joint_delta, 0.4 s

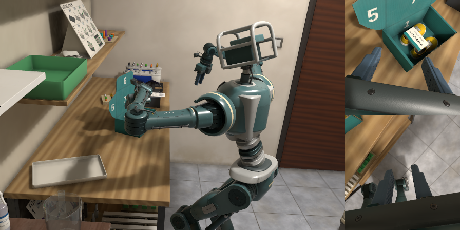R joints 115 61 -89 116 99 -97 55, 422 -257 1077, 25 0 -97, 0 -100 1, 30. L joints 86 59 -82 117 63 -52 37, 539 162 1006, 66 -38 -64, -50 -87 0, 70. Torso joints 348. Base. Camera -557 1350 1630, 54 -75 -38, -79 -60 7

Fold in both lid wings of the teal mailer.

R500499500499500500500500 L500500500500500500500500 B537451566
